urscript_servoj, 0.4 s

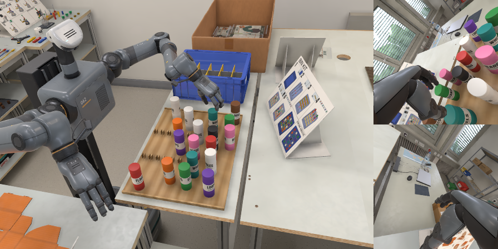R joints 77 119 -58 96 -86 78 -149, 482 -478 1228, -1 0 -100, 87 -49 -1, 96, tips 17 -13 122, 29 106 123, 6 107 125, -18 107 121. L joints 64 78 -55 125 57 -68 40, 598 190 1090, 18 21 -96, -91 40 -8, 55, tips 16 -11 124, 27 -82 125, 6 -82 125, -13 -40 67. Torso joints 652. Camera 957 -864 1895, -33 70 -63, 93 36 -8
servoj([1.3464, 2.0732, -1.0085, 1.6821, -1.4930, 1.3566, -2.6071]) # right
rq_move(0) # right
set_thumb([0.017, -0.013, 0.122]) # right
set_index([0.029, 0.106, 0.123]) # right
set_middle([0.006, 0.107, 0.125]) # right
set_ring([-0.018, 0.107, 0.121]) # right
servoj([1.1130, 1.3628, -0.9629, 2.1802, 0.9943, -1.1783, 0.6970]) # left
rq_move(110) # left
set_thumb([0.016, -0.011, 0.124]) # left
set_index([0.027, -0.082, 0.125]) # left
set_middle([0.006, -0.082, 0.125]) # left
set_ring([-0.013, -0.040, 0.067]) # left
set_torso([0.652])

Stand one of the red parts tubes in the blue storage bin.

servoj([1.3481, 2.0723, -1.0065, 1.6791, -1.4921, 1.3604, -2.6090]) # right
servoj([1.2536, 1.0637, -1.1053, 2.2065, 0.8106, -1.3461, 0.7815]) # left
rq_move(109) # left
set_thumb([0.017, -0.011, 0.124]) # left
set_torso([0.651])
